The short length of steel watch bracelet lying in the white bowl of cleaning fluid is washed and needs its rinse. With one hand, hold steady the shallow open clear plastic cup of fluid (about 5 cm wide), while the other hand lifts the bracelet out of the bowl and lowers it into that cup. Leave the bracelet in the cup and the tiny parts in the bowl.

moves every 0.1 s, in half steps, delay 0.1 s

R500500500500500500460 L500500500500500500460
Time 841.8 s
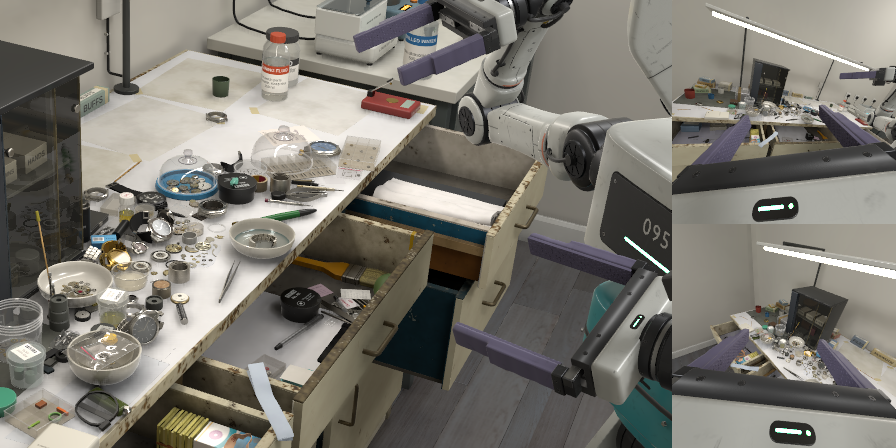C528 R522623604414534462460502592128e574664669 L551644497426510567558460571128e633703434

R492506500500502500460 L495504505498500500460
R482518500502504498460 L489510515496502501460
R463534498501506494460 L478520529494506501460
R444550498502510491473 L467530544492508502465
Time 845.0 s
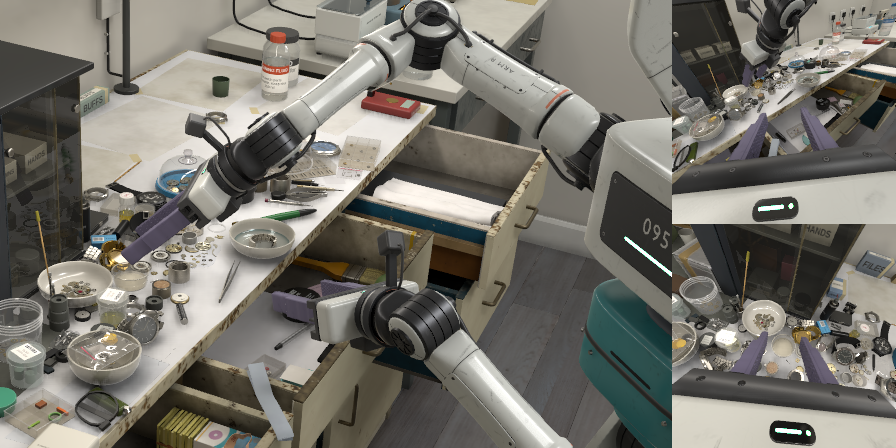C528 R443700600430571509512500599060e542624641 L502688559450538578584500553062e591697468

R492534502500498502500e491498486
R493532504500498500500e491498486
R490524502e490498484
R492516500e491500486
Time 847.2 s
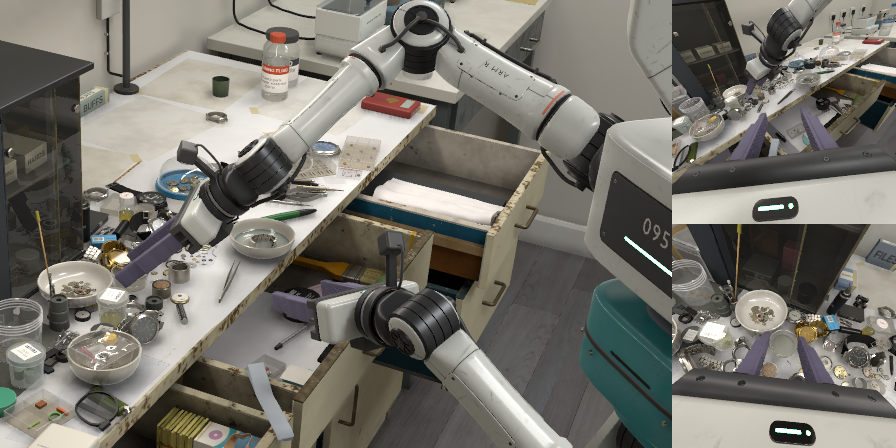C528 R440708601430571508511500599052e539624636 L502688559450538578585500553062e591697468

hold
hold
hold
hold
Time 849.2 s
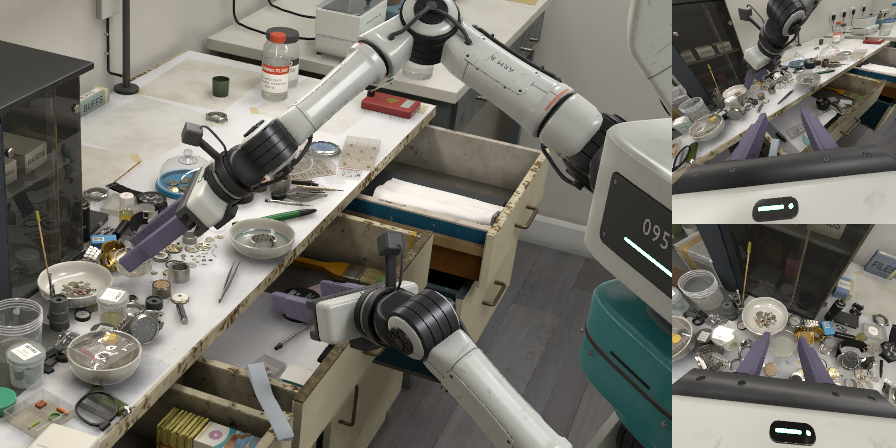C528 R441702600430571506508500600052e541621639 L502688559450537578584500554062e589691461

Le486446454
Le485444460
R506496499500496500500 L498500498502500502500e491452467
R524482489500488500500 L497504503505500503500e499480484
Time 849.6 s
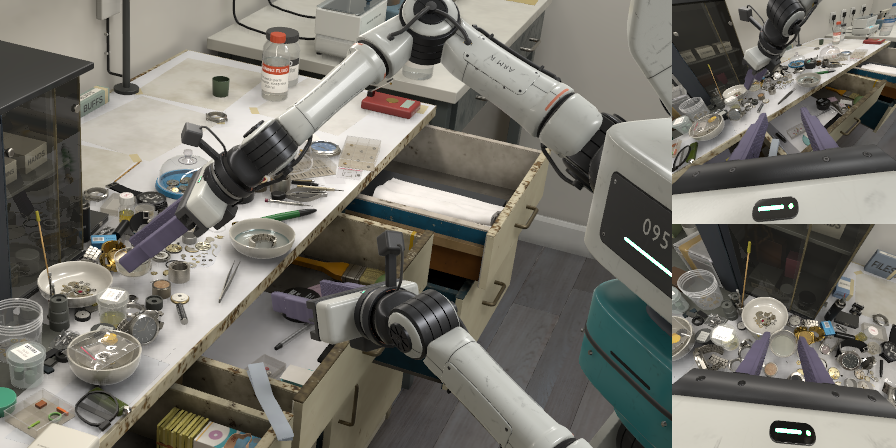C528 R441701600430571505507499600052e542621639 L502688559450537578584500554062e586679453

R544472478500480500500 L497508507509500504500
R561476470500476500500 L496512511512500508500
R572488464500476500500 L493514514514500509500
R579496460500476500500 L493514514516500509500
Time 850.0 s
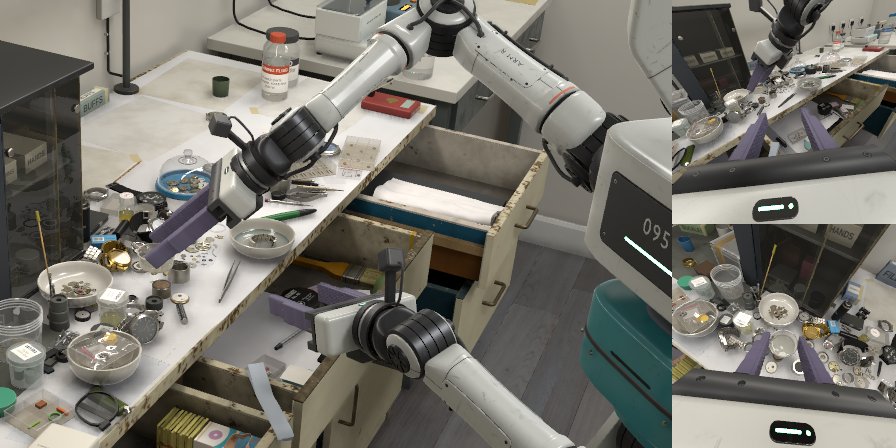C528 R454697594429571494490499600052e549621649 L501691561448528581584500554062e588684454

R583498459500476500500 L490514512517500511500
R583498459500476500500 L493516514517500511500
R581498460500476498500 L493516514517500511500
R582500462500478498500 L492514512517500511500
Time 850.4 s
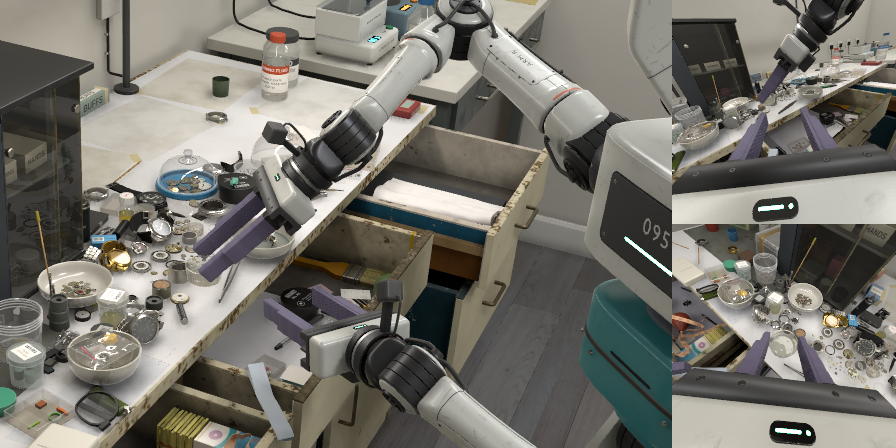C528 R472696585432570481472499596052e558626658 L499694564447513584584499553062e592694460

R578500463500480500500 L490514512514500509500
R565500468500484500500 L488514519512500508500e515538550
R550500475500488498500 L485510526510500508500e507526552
R533500483 L480506533e497512552
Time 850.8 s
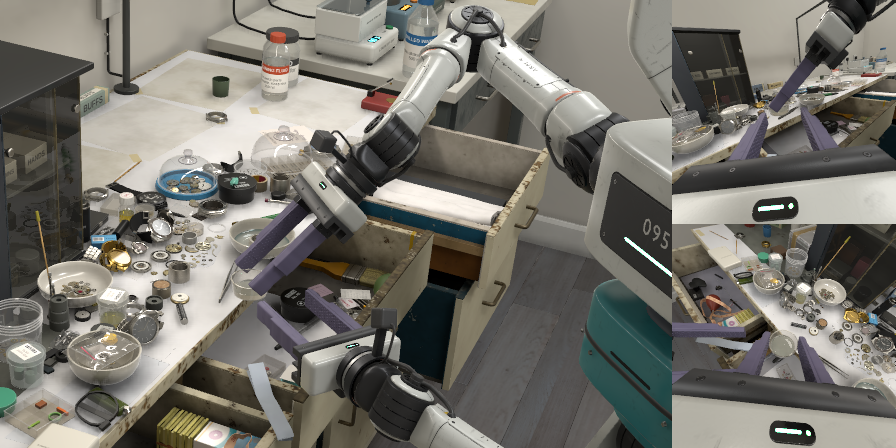C528 R487696578435570472461499592052e562632663 L497697568447502585585499553062e595702471

R519500492 L477502538502498502500e488498550
R507500496 L475500538e483490547
L477500534e484488540
R500500500500498500500 L482500529e484490532
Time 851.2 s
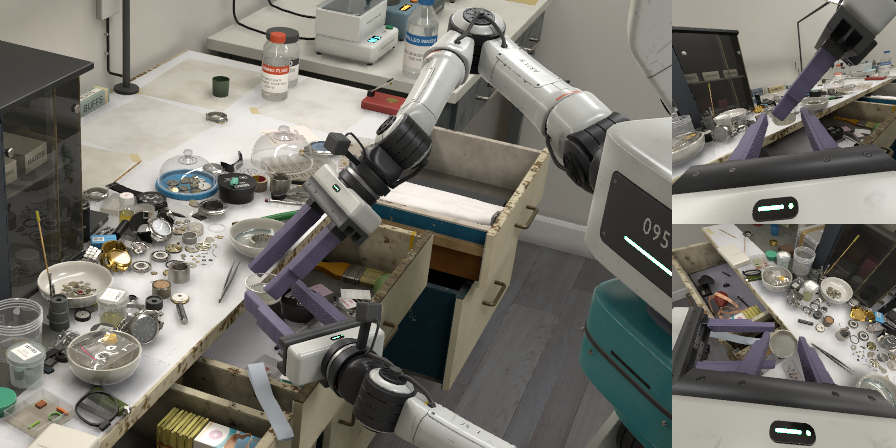C528 R489696577435571472460500592052e562632663 L492697576446500584584499554062e592701481

R500500500 L486500519e489492525
L490500512e493494516
L496500509e496496509
Le499498504
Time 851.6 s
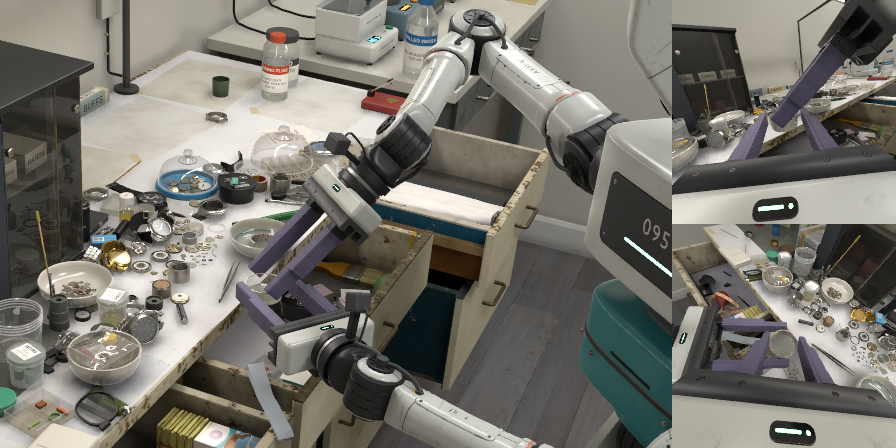C528 R489696577435571471459500591052e563633664 L489697580446500584584499554062e591700485

hold
hold
L500500500500500500488
hold
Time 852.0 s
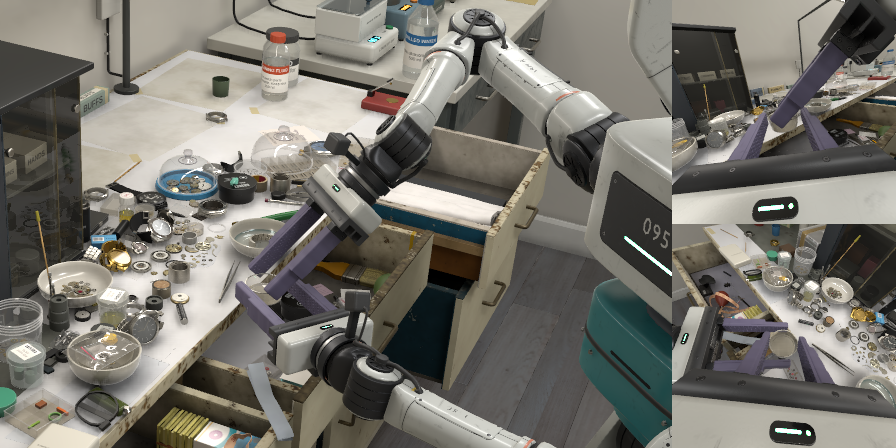C528 R489696577435571471459500591052e563633664 L489697580446500584584500554062e591700486

hold
hold
hold
hold
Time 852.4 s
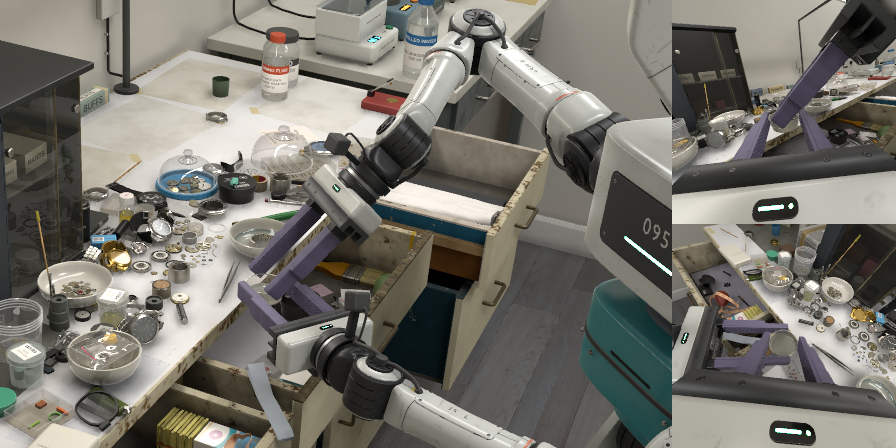C528 R489696577435571471459500591052e563633664 L489697580446500584584500554053e591700486

hold
L500500502500500502496
hold
hold
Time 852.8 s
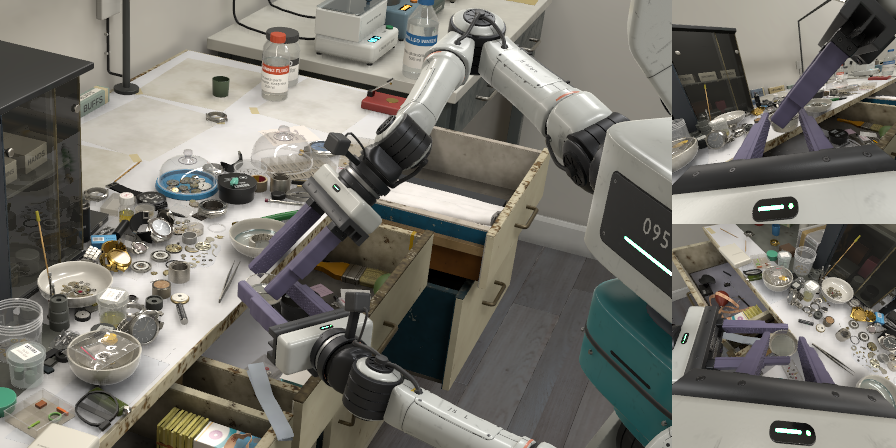C528 R489696577435571471459499591052e563633664 L489697580446500584584500554053e591700486

hold
R500500500500500500508
hold
hold
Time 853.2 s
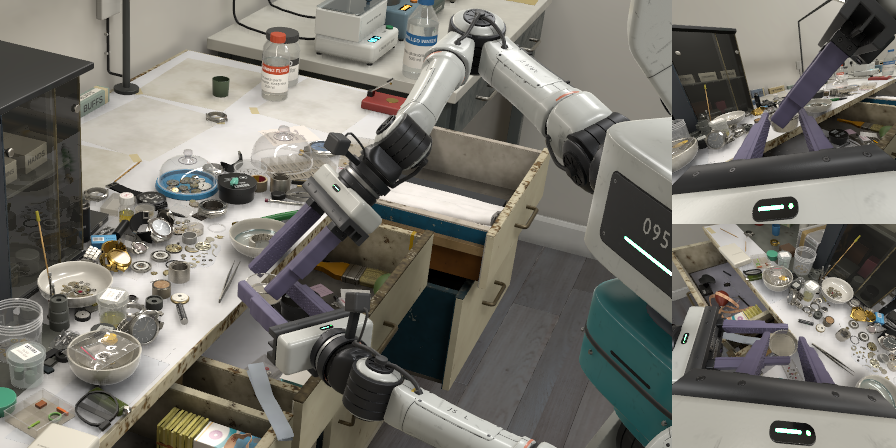C528 R489696577435571471459499591060e563633664 L489697580446500584584500554053e591700486

L500500498
R500496500
R502488500500502500500
R505476503500504500500
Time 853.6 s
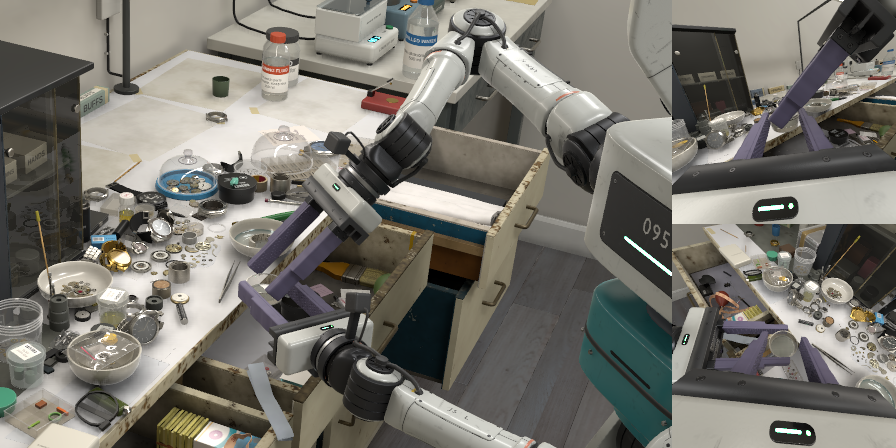C528 R489695577435571472460499592060e563632664 L489697580446500584584500554053e591700486

R510464510500510498500
R512460518500518498500
R508468527499526496500
R502484538499532496500
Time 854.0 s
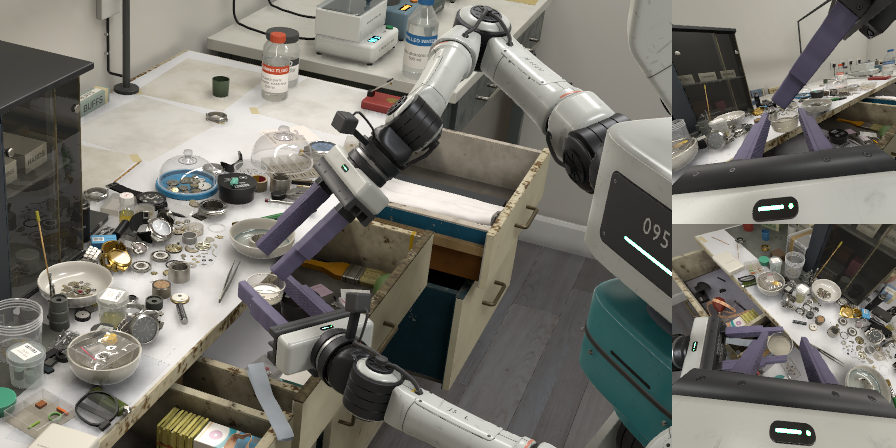C528 R492687581433572480472501596060e564630664 L489697580446500584584500554053e591700486

R494500548499534496500
R491508553499536496500
R491512553499536494500
R493510553499534496500
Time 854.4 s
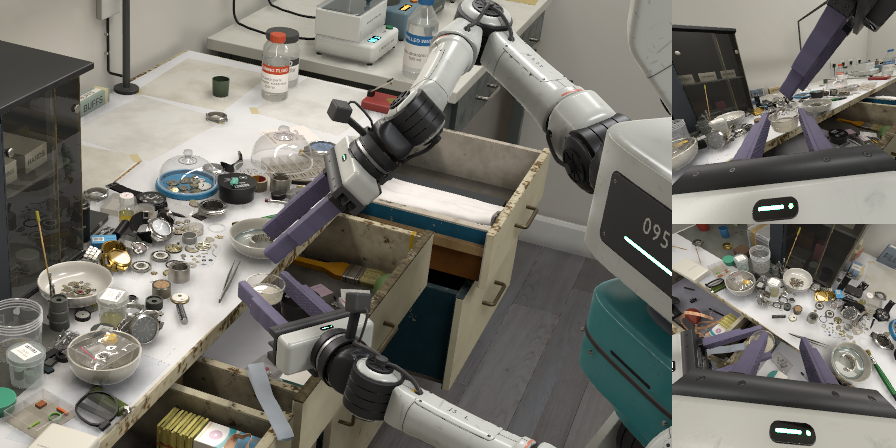C528 R490688592433574497498502600060e564628663 L489697580446500584584500554053e591700486

R493512553499534496500
R493512555499534496500
R493512553499534494500
R495512552499534494500
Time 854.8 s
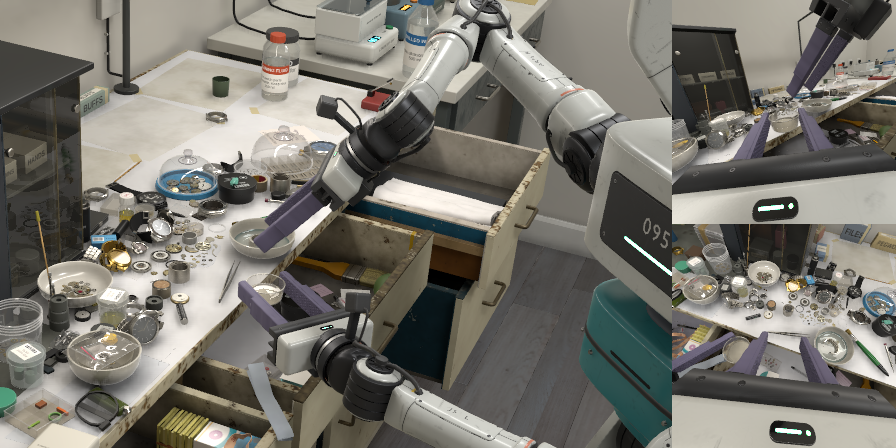C528 R488691604436576513523503597060e563626662 L489697580446500584584500554053e591700486

R495510552499534496500
R495510552499536496500
R495512552499536496500
R495512552499534496503
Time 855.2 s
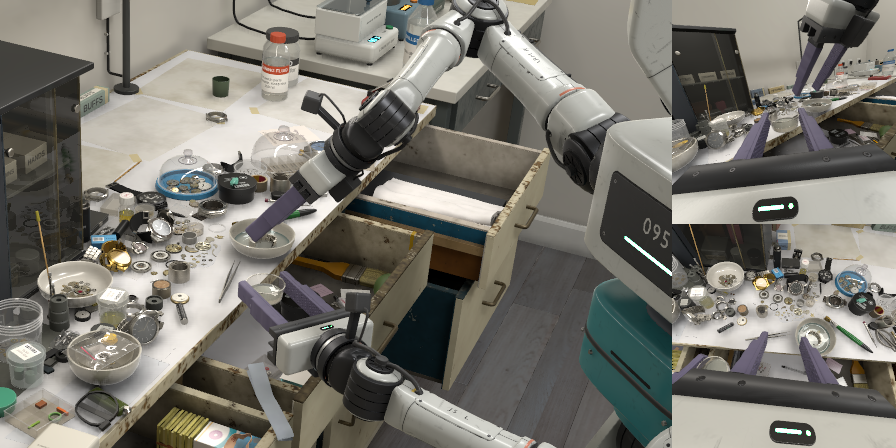C528 R487693615444578528548503587060e561624660 L489697580446500584584500554053e591700486

R497510552499534496500
R497510552499534494500
R496510550499534494500
R496510550499534496500
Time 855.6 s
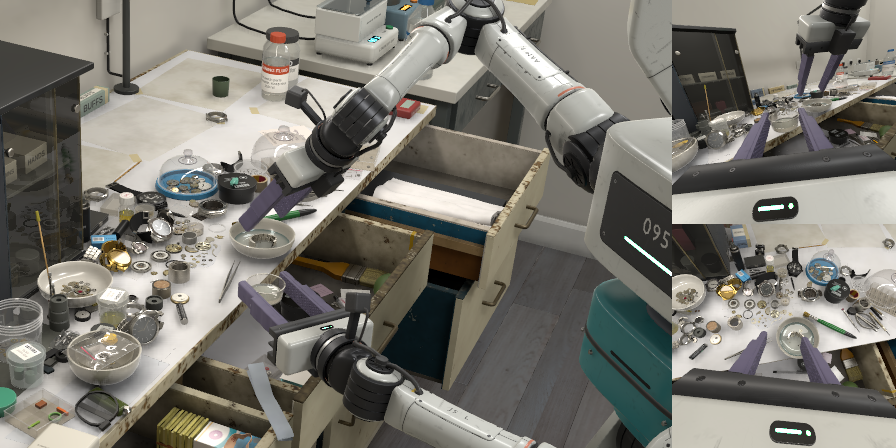C528 R486695626457581540569501572063e559622658 L489697580446500584584500554053e591700486

R498510546499532496500
R498508539499526496500
R498506529500520498500
R499504516500512500500
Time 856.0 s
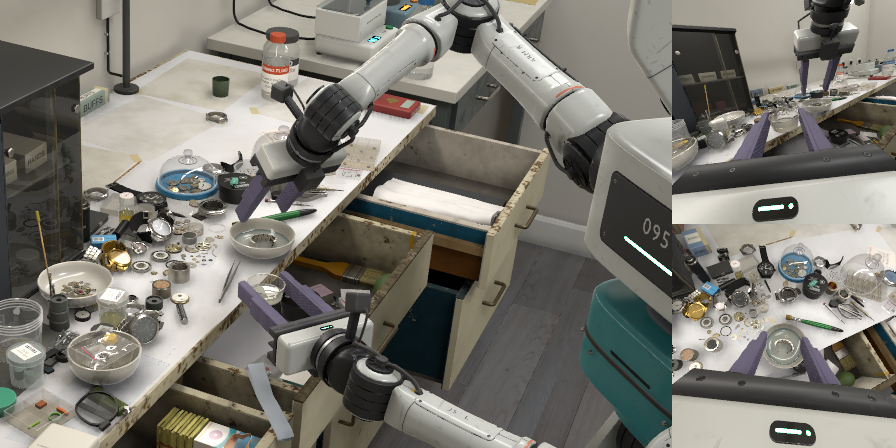C528 R486697635468582547583500557063e557621656 L489697580446500584584500554053e591700486

R499502506
hold
hold
hold
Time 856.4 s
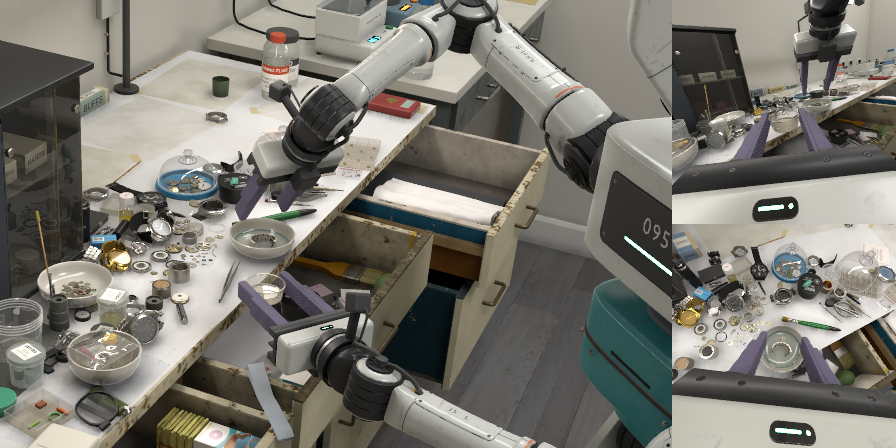C528 R486698636468582548584500555063e557621656 L489697580446500584584500554053e591700486

R498504500500500500492
R498510502
R498520502500498500500
R499528504
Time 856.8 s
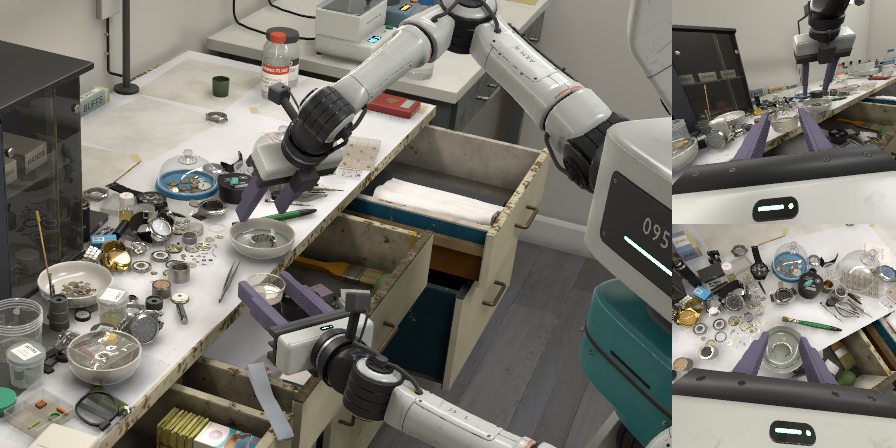C528 R485700636468582548583500555055e556622656 L489697580446500584584500554053e591700486

R497532505500498498500
R497532503
R498528502500498500500
R500522502
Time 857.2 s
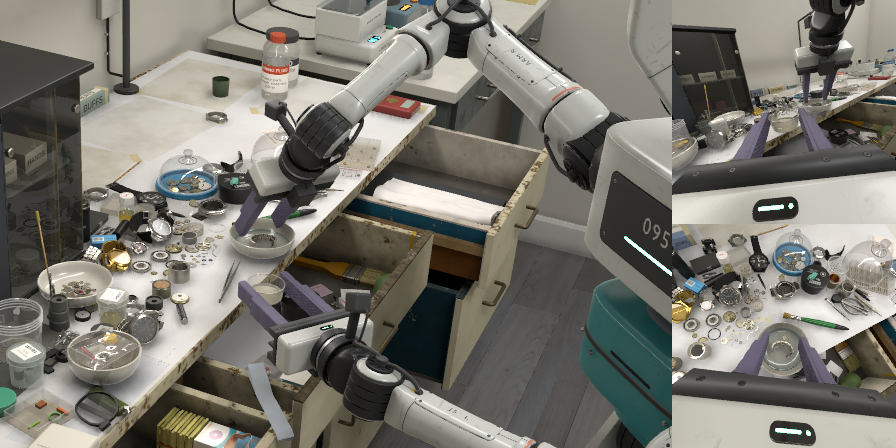C528 R485706637468582547583500556055e555623655 L489697580446500584584500554053e591700486

R500516500
R500510498
R500504500
hold
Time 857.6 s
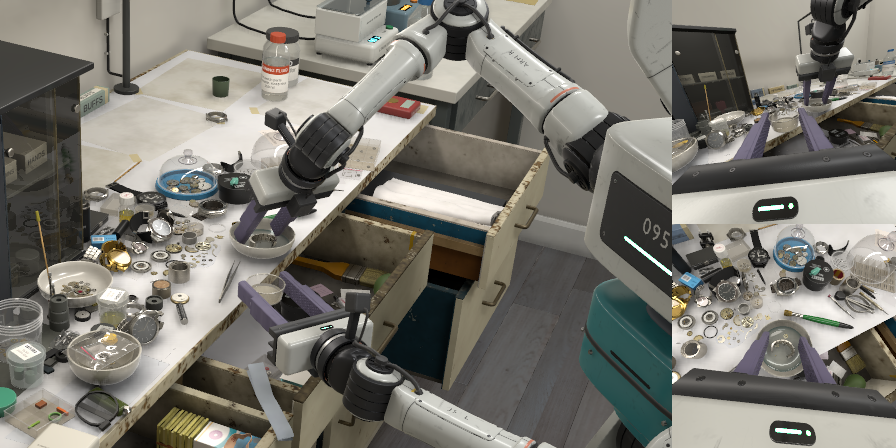C528 R485709637468582547582500557055e554624655 L489697580446500584584500554053e591700486

R500500500
R500500500500500500473
hold
R500500500
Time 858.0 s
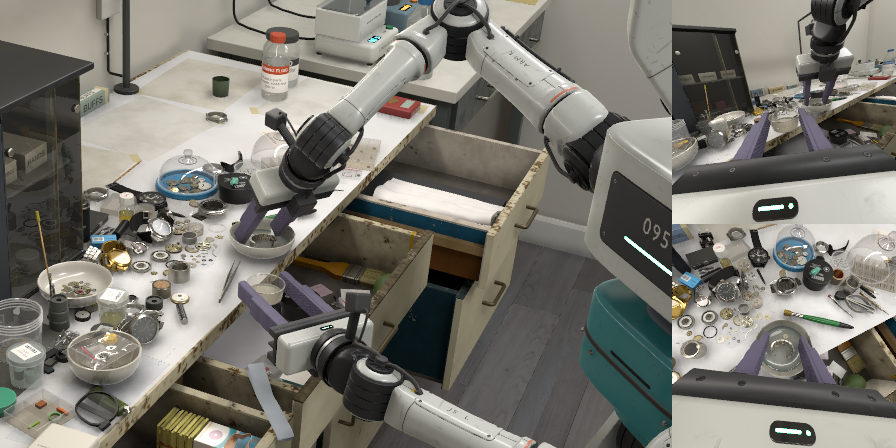C528 R485709637468582547582500557047e554624655 L489697580446500584584500554053e591700486

hold
hold
hold
R500500500500500500495
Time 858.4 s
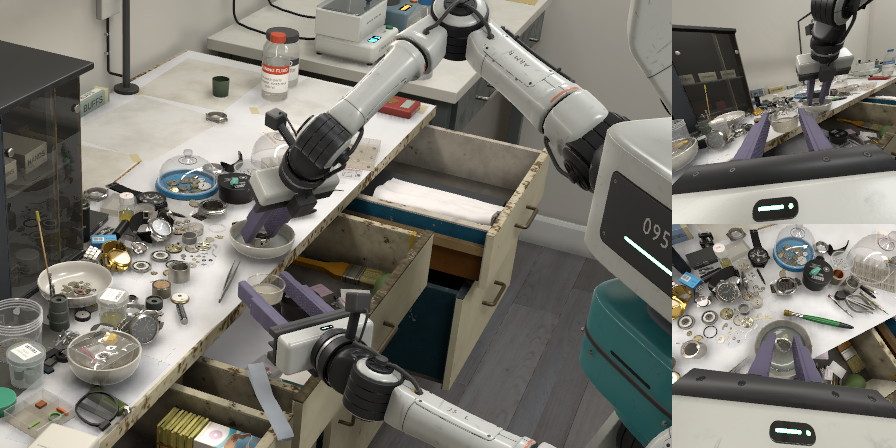C528 R485709637468582547582500557031e554624655 L489697580446500584584500554053e591700486

hold
hold
R500492500500496500500
R500482498500490500500
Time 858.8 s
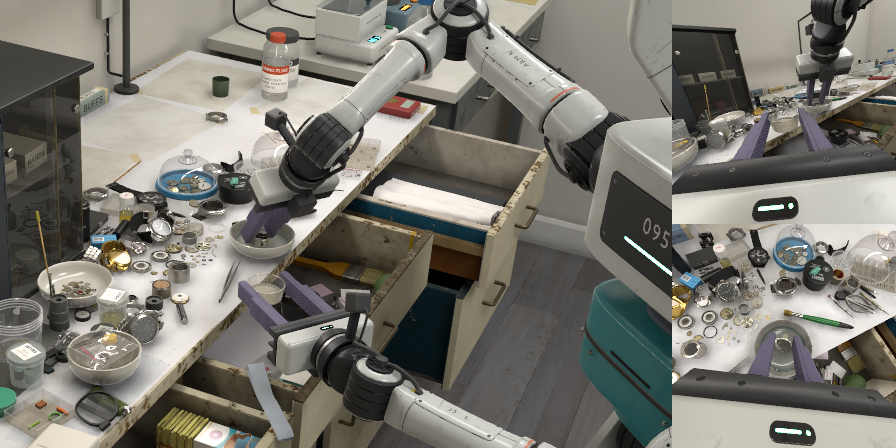C528 R485708637467582547582500558031e555624656 L489697580446500584584500554053e591700486

R500468498500482500500
R499458496500476500500
R499458486500470500500e536528533
R500464473502468500500e526530525
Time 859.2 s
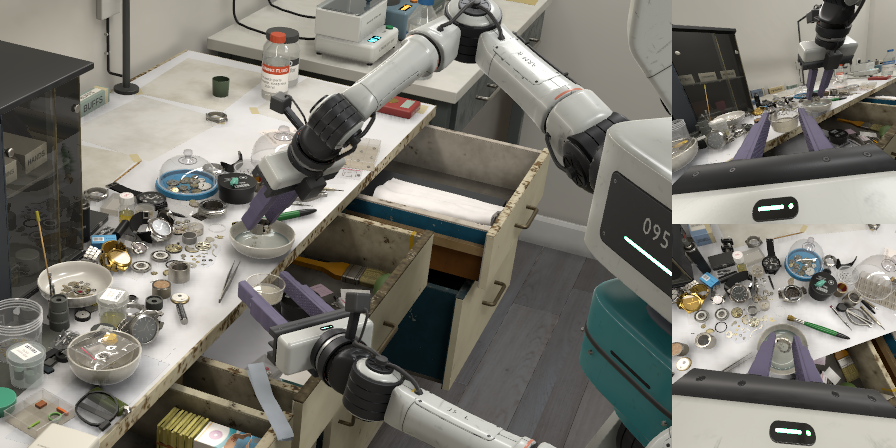C528 R485700635459582540570500571031e562628662 L489697580446500584584500554053e591700486

R502474461502468500500e518522519
R504480452500466500500e513516512
R505482448500464500500
R507484447500464500500
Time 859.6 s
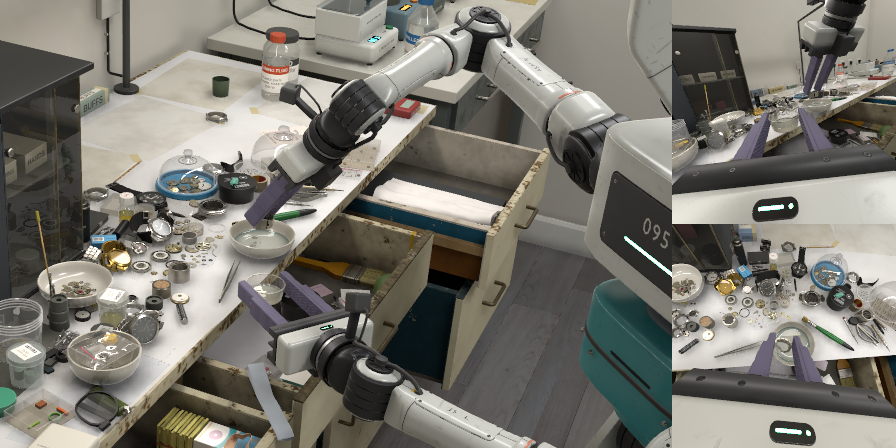C528 R486695625450582529550500587031e565633665 L489697580446500584584500554053e591700486

R507484447500466500500
R507484445500466500500
R507484445500466500500
R507484445500466500500
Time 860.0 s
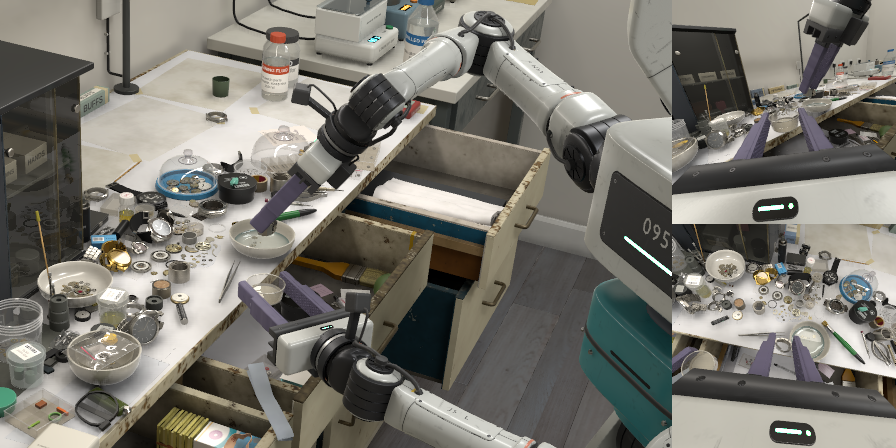C528 R487692614445582515526499597031e566634666 L489697580446500584584500554053e591700486

R506482443498464500500
R509482439498464500500
R509484437500466500500
R510484434500466500500 L500500500
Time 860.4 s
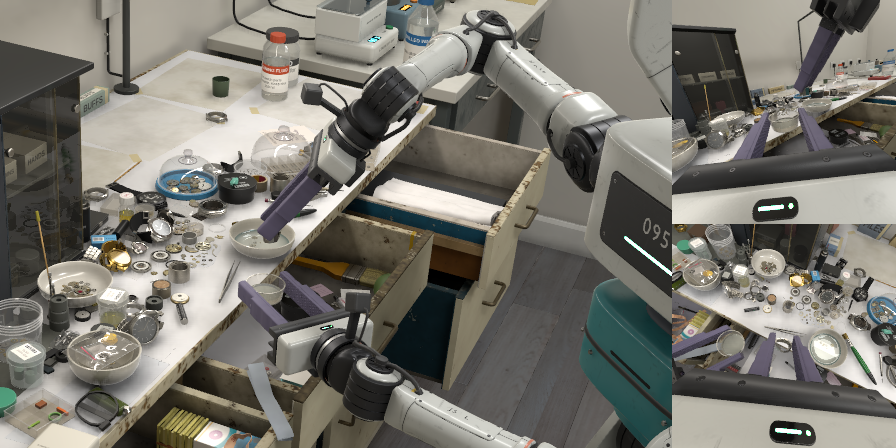C528 R489688601442582500499499600031e566631665 L489697580446500584584500554053e591700486

R512484432500464498500
R512482434500464498500
R510484434498466500500
R505488438498468500500
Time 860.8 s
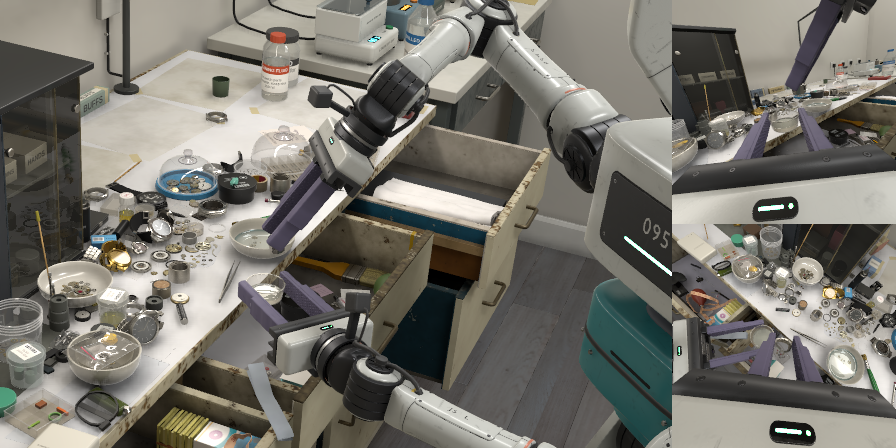C528 R492684586445582485473499596031e565624662 L489697580446500584584500554053e591700486

R495500450500476500500
R488512462500484500500
R485526477498492500500
R485534489498496500500
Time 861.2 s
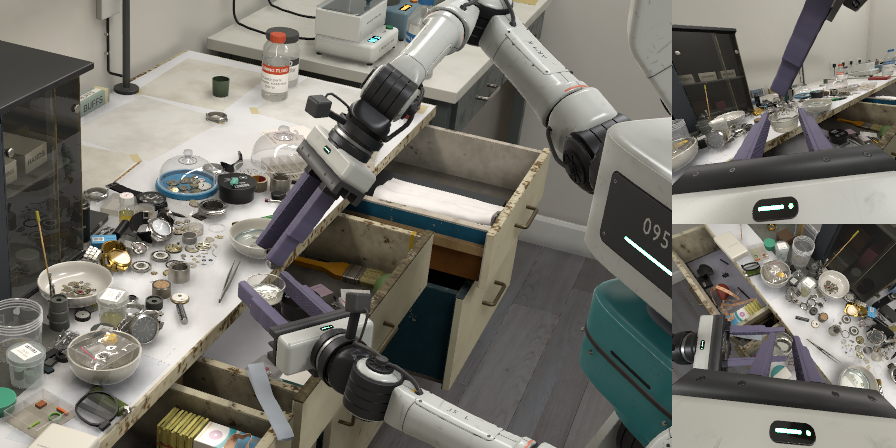C528 R490687577447582478461499592031e561619657 L489697580446500584584500554053e591700486

R491536498
R496530501
R500520500
R500512500
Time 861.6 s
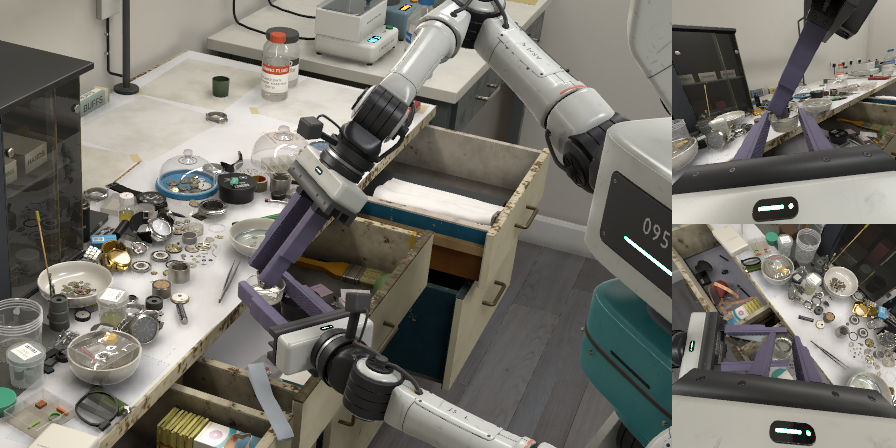C528 R489693577447582477460500592031e559620657 L489697580446500584584500554053e591700486

hold
hold
hold
hold
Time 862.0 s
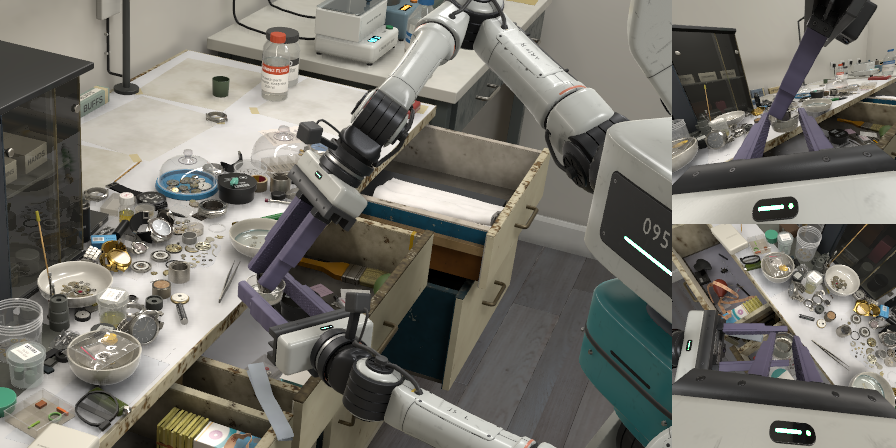C528 R489694577447582477460500592031e558620657 L489697580446500584584500554053e591700486

hold
hold
hold
hold
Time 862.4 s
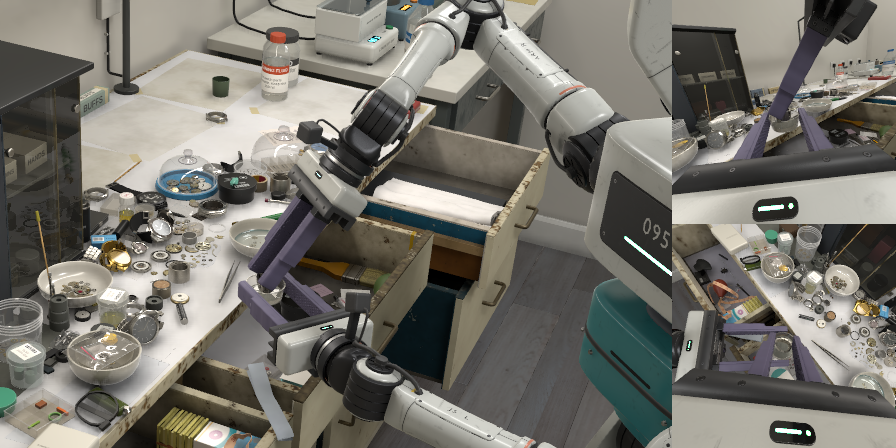C528 R489694577447582477460500592031e558620657 L489697580446500584584500554053e591700486

hold
hold
hold
hold
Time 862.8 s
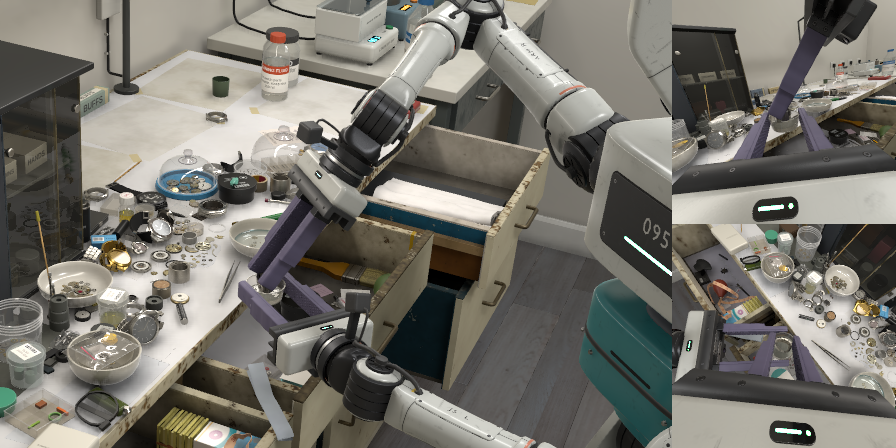C528 R489694577447582477460500592031e558620657 L489697580446500584584500554053e591700486

hold
hold
R500500500500500500528
hold
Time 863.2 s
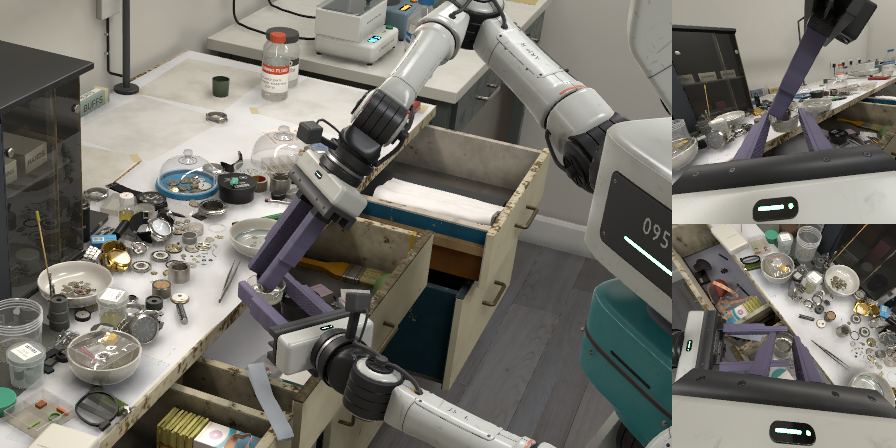C528 R489694577447582477460500592031e558620657 L489697580446500584584500554053e591700486

hold
hold
hold
hold
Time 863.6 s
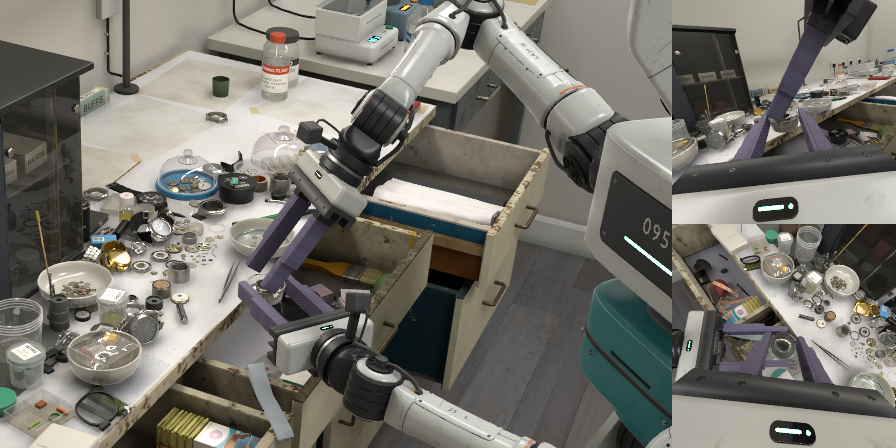C528 R489694577447582477460500592059e558620657 L489697580446500584584500554053e591700486

hold
hold
R500502500498500502500
R502504502497500507500
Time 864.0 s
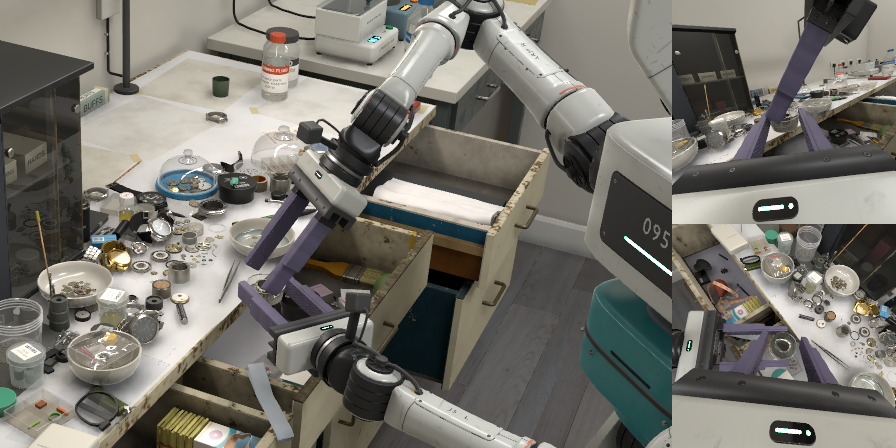C528 R489694577447581477460500592059e559620657 L489697580446500584584500554053e591700486

R502506502494500511500
R502508502491500516500
R502508502492500518500
R504506501495500515500
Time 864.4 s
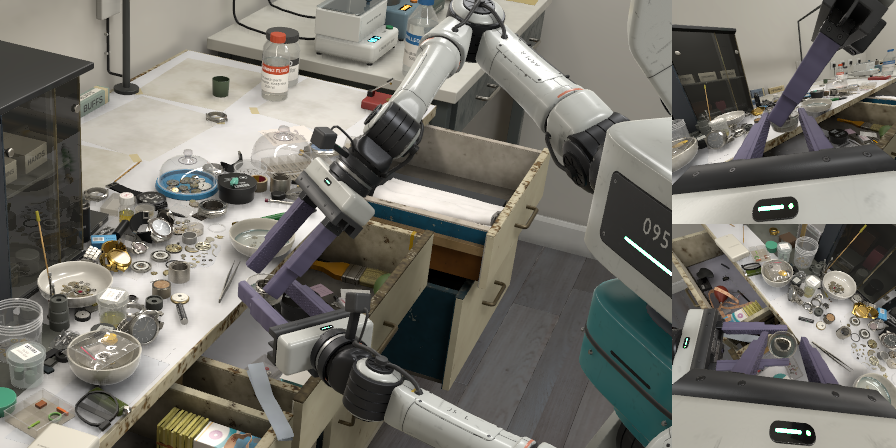C528 R489696577438574473460500592059e562630662 L489697580446500584584500554053e591700486

R502502500496500509500
hold
hold
hold
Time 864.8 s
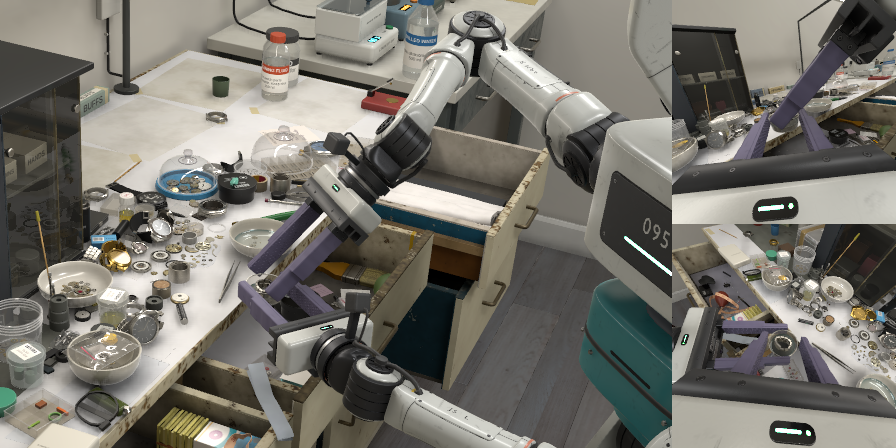C528 R489696577435571471460500592059e563633664 L489697580446500584584500554053e591700486

R500500500500500500490
hold
hold
hold
